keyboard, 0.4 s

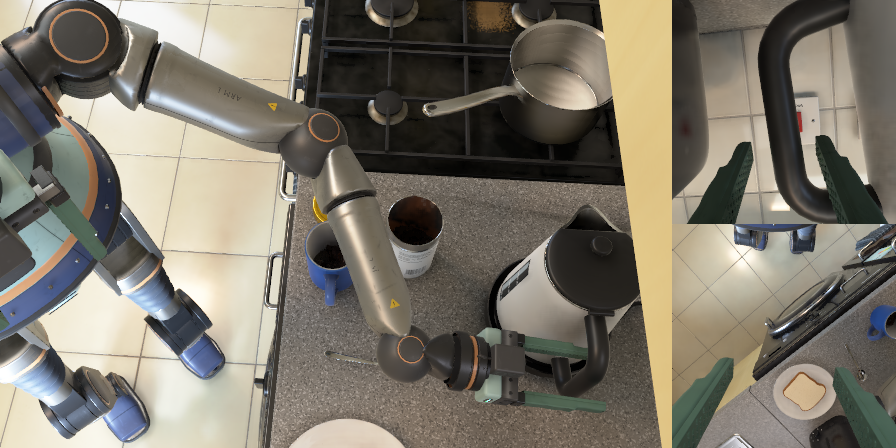R -236 490 184, 0 100 0, 75 0 66, 80. L 301 789 167, 99 13 -11, 11 0 99, 50. Camera 944, -1 90 43, 100 1 0

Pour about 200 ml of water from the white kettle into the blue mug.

L> d24 f3 s3
